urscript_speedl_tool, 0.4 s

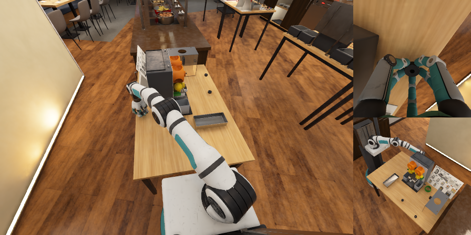R -268 788 664, 0 100 1, -94 0 35, 27, tips 0 -22 146, 21 -6 146, 13 17 146, -13 18 146, -20 -7 146. Base. Head -9 52. Camera 823, 0 78 62, 100 0 0

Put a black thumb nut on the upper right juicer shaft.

speedl(in_tool([0.001, 0.001, -0.051, 0.00, 0.00, 0.00]), a=5)
rq_move(235)
set_thumb([0.000, 0.003, -0.001])
set_index([-0.001, 0.000, -0.003])
set_middle([0.000, -0.002, -0.003])
set_ring([0.001, -0.002, -0.003])
set_little([0.004, 0.001, -0.003])
set_base([0.000, 0.000, 0.000])
set_head([0.00, 0.00])
